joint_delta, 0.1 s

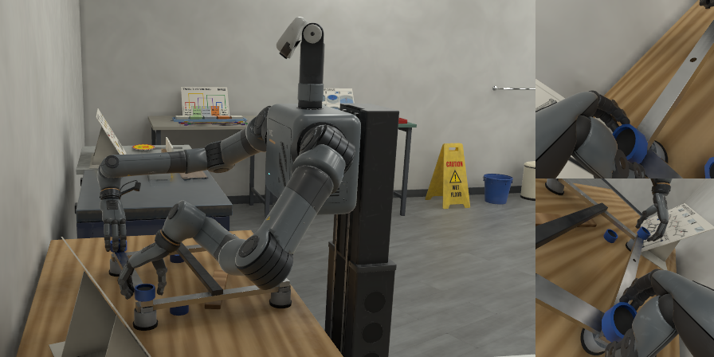R joints 25 58 -21 78 99 -86 -87, 524 -384 98, 1 -1 -100, -5 100 -1, 57, tips 17 10 123, 27 83 125, 6 83 125, -16 84 121. L joints 37 39 -74 118 10 -75 76, 466 -7 98, -1 -1 -100, -97 23 1, 57, tips 17 -10 124, 27 -83 125, 6 -83 125, -16 -83 121. Torso joints 734. Base. Camera 546 1445 712, -25 -94 -22, -97 25 3

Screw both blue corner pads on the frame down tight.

R578468451424488393352490t500505500i500496500m500496500r500496500 L485427508469451357627491t500495500i500504500m500504500r500504500 B500500500
